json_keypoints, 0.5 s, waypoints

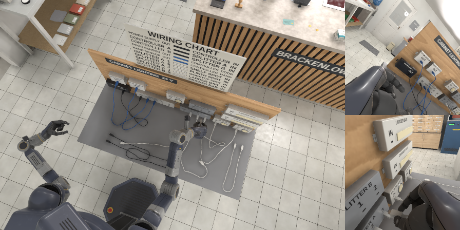R 697 -301 179, 63 8 -77, 12 -99 0, 1, tips 16 35 124, 16 58 126, 7 45 63, -10 43 56, -22 42 51. L 401 446 180, 34 -93 -14, -94 -34 0, 19, tips 15 -23 124, 15 -71 125, 7 -43 74, -10 -40 66, -22 -39 59. Base. Camera 312 -255 1402, 30 10 -95, 34 -94 0
{"right": {"points": [621.3, -310.2, 271.4, 696.2, -290.2, 179.2, 698.8, -311.3, 179.1], "thumb": [16.3, 35.2, 124.2], "index": [15.8, 58.1, 125.5], "middle": [6.6, 44.8, 62.9], "ring": [-9.9, 43.1, 55.8], "little": [-21.7, 41.7, 51.1]}, "left": {"points": [360.0, 557.5, 196.7, 382.7, 439.2, 180.0, 419.5, 452.8, 180.1], "thumb": [14.6, -23.0, 124.0], "index": [15.2, -70.9, 125.4], "middle": [6.7, -43.4, 73.8], "ring": [-9.9, -40.4, 65.8], "little": [-21.6, -39.5, 59.0]}, "base": [0.0, 0.0, 0.000]}

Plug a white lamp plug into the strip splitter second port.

{"right": {"points": [664.7, -328.7, 277.0, 741.0, -317.9, 184.5, 741.2, -337.9, 184.5], "thumb": [18.4, 57.9, 114.9], "index": [19.8, 35.9, 115.4], "middle": [6.6, 44.9, 63.1], "ring": [-10.3, 42.7, 55.6], "little": [-21.3, 41.6, 51.1]}, "left": {"points": [360.1, 557.6, 196.4, 382.7, 439.2, 180.0, 419.6, 452.8, 180.1], "thumb": [14.7, -23.0, 124.0], "index": [15.1, -70.7, 125.4], "middle": [6.6, -43.5, 74.0], "ring": [-9.9, -40.4, 65.9], "little": [-21.7, -39.3, 58.4]}, "base": [0.0, -0.1, 0.000]}
